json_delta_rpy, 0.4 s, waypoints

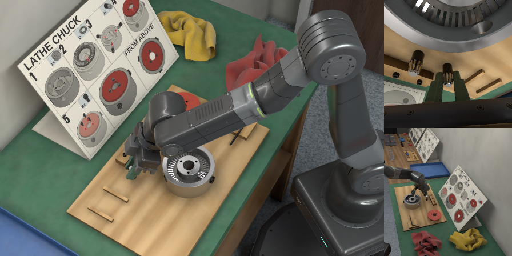R 582 -216 41, 42 -11 -90, 26 97 0, 17. Camera 715 489 1147, -23 -55 -80, -92 39 -1

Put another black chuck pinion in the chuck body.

{"arm": {"position": {"x": 11.7, "y": -3.3, "z": -0.3}, "rotation": {"roll": 3.3, "pitch": 12.3, "yaw": 0.8}, "grip": 0.13}}
